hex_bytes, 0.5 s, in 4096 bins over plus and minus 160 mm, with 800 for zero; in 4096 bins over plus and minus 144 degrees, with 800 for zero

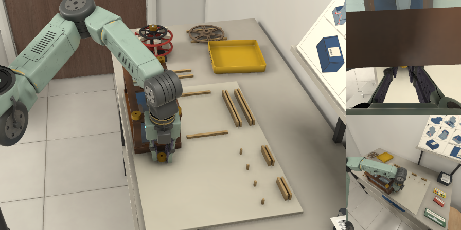R -30 858 909, -3 98 17, 99 0 14, 24. Base. Camera 891, 0 62 78, 100 0 0

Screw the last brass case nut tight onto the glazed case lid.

89E7FA488800800800FFF800800800
